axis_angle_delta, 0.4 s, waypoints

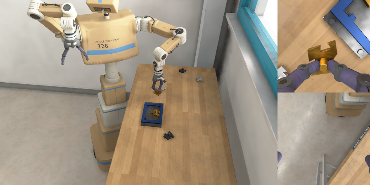R 304 -274 436, 0 0 -100, 0 100 0, 126, tips 0 -74 146, 0 74 147. L 334 264 94, -1 0 -100, 35 -94 0, 6, tips 0 12 146, 0 -11 146. Base. Camera 1637 -319 1186, -75 25 -62, 33 95 -1

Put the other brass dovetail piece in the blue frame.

right position: 0.0 -0.1 0.0
left position: 4.6 -5.0 0.1; rotation: -0.01 -0.01 -1.00 26.4; gripper: 0.0; thumb: 0.0 -2.3 -1.2; index: 0.0 3.4 -2.1
base: 0.0 0.0 0.0
